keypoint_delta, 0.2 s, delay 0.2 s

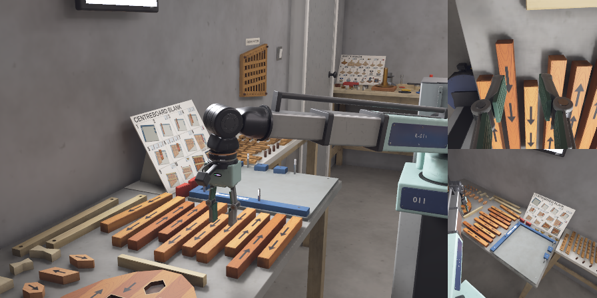R -2 439 1043, 0 100 0, -91 0 42, 36. Base. Camera 1440, 0 26 97, 100 0 0

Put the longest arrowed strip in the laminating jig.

R456544617499500500499499501 B500500500
